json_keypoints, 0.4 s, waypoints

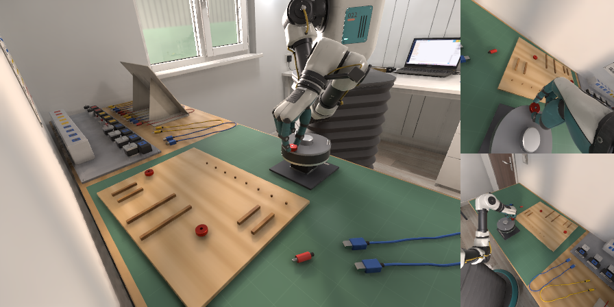R 441 -295 105, 1 0 -100, 45 -89 0, 9, tips 9 30 124, 17 62 126, 6 45 63, -10 41 56, -22 42 51. Base. Camera 975 -435 387, -88 -3 -48, 1 100 -9
{"arm": {"points": [440.4, -294.8, 225.2, 434.7, -282.2, 105.1, 447.7, -307.7, 105.2], "thumb": [9.0, 30.2, 123.6], "index": [17.2, 62.5, 125.8], "middle": [6.2, 45.0, 62.8], "ring": [-9.9, 41.5, 56.2], "little": [-21.7, 42.2, 50.8]}, "base": [0.0, 0.0, 0.000]}

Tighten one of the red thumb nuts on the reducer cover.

{"arm": {"points": [439.2, -295.6, 225.3, 435.6, -286.1, 105.3, 443.0, -304.7, 105.3], "thumb": [23.5, 57.1, 112.6], "index": [20.1, 33.9, 113.6], "middle": [6.2, 44.5, 63.4], "ring": [-9.9, 42.6, 56.3], "little": [-21.3, 41.8, 51.4]}}
